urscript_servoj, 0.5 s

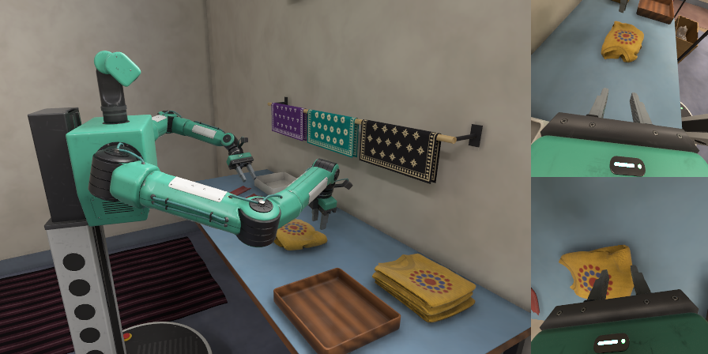R joints 74 29 -73 78 -97 84 33, 695 -126 97, 2 24 -97, 23 -95 -23, 41. L joints 91 79 -104 119 120 -38 -49, 516 269 153, 27 -72 -64, -93 -35 1, 41. Torso joints 608. Base. Camera 278 -1190 637, 20 93 -31, 98 -22 -3
servoj([1.2836, 0.5069, -1.2727, 1.3537, -1.6917, 1.4738, 0.5697]) # right
rq_move(159) # right
servoj([1.5818, 1.3708, -1.8093, 2.0701, 2.1012, -0.6637, -0.8638]) # left
rq_move(160) # left
set_torso([0.608])
set_base([0.000, 0.000, 0.0000])

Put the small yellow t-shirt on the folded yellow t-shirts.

servoj([1.3847, 0.3621, -1.3746, 1.2248, -1.7756, 1.6151, 0.5850]) # right
rq_move(152) # right
servoj([1.5833, 1.3704, -1.8096, 2.0724, 2.0979, -0.6631, -0.8593]) # left
set_base([0.000, 0.000, 0.0003])
